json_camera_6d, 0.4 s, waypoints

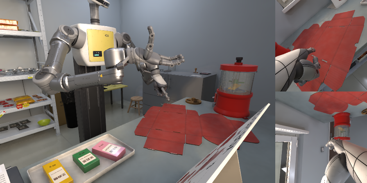R 120 -177 553, 66 -50 -56, 75 43 50, 104, tips 6 -39 115, 25 142 112, 7 143 112, -12 143 108. L 128 38 1001, -11 92 38, -64 -36 68, 0, tips 29 -91 94, 29 -155 105, 5 -44 70, -11 -41 63. Base. Camera 1165, 0 -97 -25
{"right": {"position": [0.120, -0.177, 0.553], "rotation": [0.009, 0.756, -0.655, 0.750, 0.428, 0.504], "gripper": 0.104, "thumb": [0.006, -0.039, 0.115], "index": [0.025, 0.142, 0.112], "middle": [0.007, 0.143, 0.112], "ring": [-0.012, 0.143, 0.108]}, "left": {"position": [0.128, 0.038, 1.001], "rotation": [-0.763, 0.167, -0.625, -0.637, -0.357, 0.683], "gripper": 0.000, "thumb": [0.029, -0.091, 0.094], "index": [0.029, -0.155, 0.105], "middle": [0.005, -0.044, 0.070], "ring": [-0.011, -0.041, 0.063]}, "base": [0.000, 0.000, 0.000]}

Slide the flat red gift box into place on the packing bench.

{"right": {"position": [0.123, -0.039, 0.537], "rotation": [0.034, 0.915, 0.403, 0.887, -0.214, 0.410], "gripper": 0.104, "thumb": [0.006, -0.040, 0.114], "index": [0.025, 0.143, 0.112], "middle": [0.007, 0.143, 0.112], "ring": [-0.012, 0.143, 0.108]}, "left": {"position": [0.128, 0.038, 1.001], "rotation": [-0.763, 0.167, -0.624, -0.637, -0.357, 0.683], "gripper": 0.000, "thumb": [0.028, -0.090, 0.094], "index": [0.029, -0.155, 0.105], "middle": [0.005, -0.043, 0.070], "ring": [-0.011, -0.041, 0.063]}, "base": [0.000, 0.000, 0.000]}
